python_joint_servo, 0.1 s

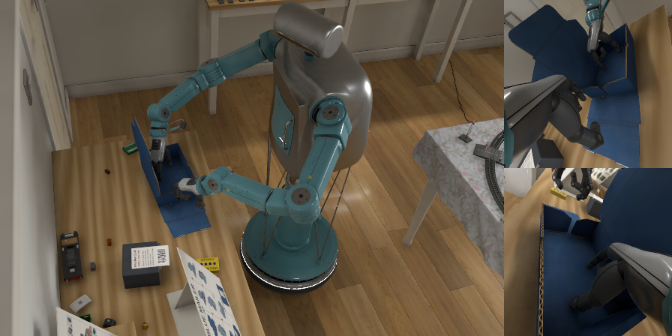R joints 65 16 -66 58 84 -54 -26, 567 -32 17, -18 12 -98, 54 84 0, 48, tips 16 3 124, 15 87 126, 6 44 67. L joints 73 55 -82 105 64 -39 10, 523 188 82, 9 -4 -100, -71 69 -9, 33, tips 16 -13 109, 15 -80 110, 6 -44 74. Torso joints 298. Base. Camera 744 1349 1453, -25 -66 -71, -96 29 7
right.servo_j([1.134, 0.276, -1.152, 1.006, 1.459, -0.947, -0.458])
right.gripper.move(0.048)
right.move_thumb(0.016, 0.003, 0.124)
right.move_index(0.015, 0.087, 0.126)
right.move_middle(0.006, 0.044, 0.067)
left.servo_j([1.267, 0.962, -1.440, 1.828, 1.123, -0.687, 0.171])
left.gripper.move(0.033)
left.move_thumb(0.016, -0.013, 0.109)
left.move_index(0.015, -0.080, 0.110)
left.move_middle(0.006, -0.044, 0.074)
torso.move(0.298)
base.move(0.000, 0.000, 0.000)

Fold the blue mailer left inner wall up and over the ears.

right.servo_j([1.104, 0.266, -1.152, 0.970, 1.467, -0.928, -0.499])
right.gripper.move(0.033)
right.move_thumb(0.016, 0.022, 0.124)
right.move_index(0.016, 0.074, 0.126)
right.move_middle(0.006, 0.044, 0.064)
left.servo_j([1.274, 0.957, -1.464, 1.674, 1.458, -0.624, -0.295])
left.gripper.move(0.034)
torso.move(0.297)
